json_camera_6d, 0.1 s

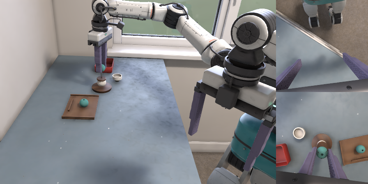R -161 -107 1039, -6 86 51, -33 47 -82, 33. L 180 118 530, -6 86 51, 68 41 -61, 128. Base. Camera 555, 6 -86 -51
{"right": {"position": [-0.161, -0.107, 1.039], "rotation": [0.944, 0.217, -0.250, -0.325, 0.466, -0.823], "gripper": 0.033}, "left": {"position": [0.180, 0.118, 0.530], "rotation": [0.731, -0.313, 0.606, 0.680, 0.409, -0.608], "gripper": 0.128}, "base": [0.000, 0.000, 0.000]}

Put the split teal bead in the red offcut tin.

{"right": {"position": [-0.160, -0.136, 1.029], "rotation": [0.935, 0.229, -0.271, -0.350, 0.460, -0.816], "gripper": 0.000}, "left": {"position": [0.180, 0.118, 0.530], "rotation": [0.731, -0.313, 0.606, 0.680, 0.409, -0.608], "gripper": 0.128}, "base": [0.000, 0.000, 0.000]}
